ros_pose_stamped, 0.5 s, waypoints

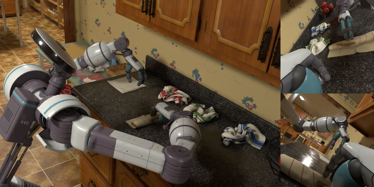R 682 -102 952, 7 60 -80, 9 79 61, 22, tips 21 37 153, 30 79 155, 6 79 154. L 751 192 1036, 0 0 -100, -42 91 0, 45, tips 21 -26 153, 30 -91 155, 6 -91 154. Base. Camera -399 -1274 1957, 56 68 -47, 79 -61 6
right_pose: {position: {x: 0.6818, y: -0.1022, z: 0.9522}, orientation: {x: 0.055, y: 0.946, z: 0.319, w: 0.020}}
right_gripper: {position: 0.0215}
right_thumb: {thumb_x: 0.0214, thumb_y: 0.0370, thumb_z: 0.1531}
right_index: {index_x: 0.0301, index_y: 0.0786, index_z: 0.1548}
right_middle: {middle_x: 0.0060, middle_y: 0.0793, middle_z: 0.1542}
left_pose: {position: {x: 0.7508, y: 0.1923, z: 1.0364}, orientation: {x: 0.216, y: -0.976, z: 0.000, w: 0.002}}
left_gripper: {position: 0.0449}
left_thumb: {thumb_x: 0.0209, thumb_y: -0.0256, thumb_z: 0.1528}
left_index: {index_x: 0.0296, index_y: -0.0907, index_z: 0.1547}
left_middle: {middle_x: 0.0058, middle_y: -0.0910, middle_z: 0.1545}
base: {forward: 0.0000, left: 0.0000, turn_left: 0.000}

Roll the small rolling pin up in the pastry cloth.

right_pose: {position: {x: 0.6826, y: -0.0978, z: 0.9502}, orientation: {x: 0.055, y: 0.941, z: 0.334, w: 0.019}}
right_gripper: {position: 0.0220}
right_thumb: {thumb_x: 0.0215, thumb_y: 0.0367, thumb_z: 0.1532}
right_index: {index_x: 0.0301, index_y: 0.0785, index_z: 0.1548}
right_middle: {middle_x: 0.0060, middle_y: 0.0790, middle_z: 0.1542}
left_pose: {position: {x: 0.7508, y: 0.1921, z: 1.0361}, orientation: {x: 0.216, y: -0.976, z: -0.001, w: 0.002}}
left_gripper: {position: 0.0451}
left_thumb: {thumb_x: 0.0211, thumb_y: -0.0254, thumb_z: 0.1528}
left_index: {index_x: 0.0295, index_y: -0.0908, index_z: 0.1547}
left_middle: {middle_x: 0.0058, middle_y: -0.0911, middle_z: 0.1544}
